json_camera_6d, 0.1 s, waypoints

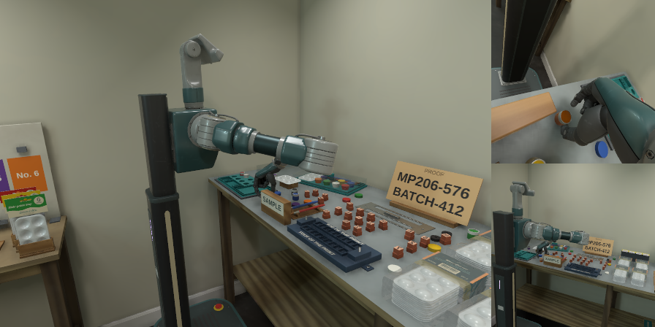R 79 125 1252, 3 97 25, -92 -7 39, 24, tips 15 19 125, 15 73 125, 7 44 74, -10 40 66, -21 39 60. Base. Camera 488, -4 -97 -25
{"arm": {"position": [0.079, 0.125, 1.252], "rotation": [-0.398, 0.238, -0.886, -0.917, -0.069, 0.393], "gripper": 0.024, "thumb": [0.015, 0.019, 0.125], "index": [0.015, 0.073, 0.125], "middle": [0.007, 0.044, 0.074], "ring": [-0.010, 0.040, 0.066], "little": [-0.021, 0.039, 0.060]}, "base": [0.000, 0.000, 0.000]}

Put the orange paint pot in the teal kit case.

{"arm": {"position": [0.080, 0.145, 1.257], "rotation": [-0.407, 0.236, -0.882, -0.913, -0.074, 0.401], "gripper": 0.025, "thumb": [0.015, 0.019, 0.125], "index": [0.015, 0.073, 0.125], "middle": [0.007, 0.044, 0.074], "ring": [-0.010, 0.040, 0.066], "little": [-0.021, 0.039, 0.060]}, "base": [0.000, 0.000, 0.000]}
